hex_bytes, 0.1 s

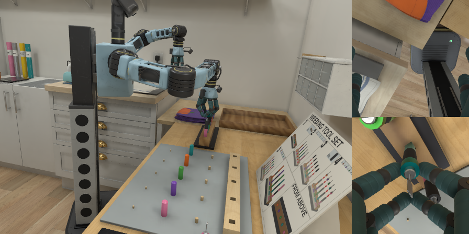R 165 322 1118, 0 100 0, 69 0 -72, 14, tips 18 -15 131, 19 15 131, -19 7 128, -19 -6 127. L 15 168 1510, 0 100 0, 21 0 -98, 112, tips 19 66 131, 19 -66 131, -19 -66 131, -19 66 131. Base. Camera 466, 2 29 96, 100 -6 0

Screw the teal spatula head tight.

8017D78028027FDA2FFFF800800800800800800800800800800800800800800800800800800000800800800800800800800800800800800800800800800
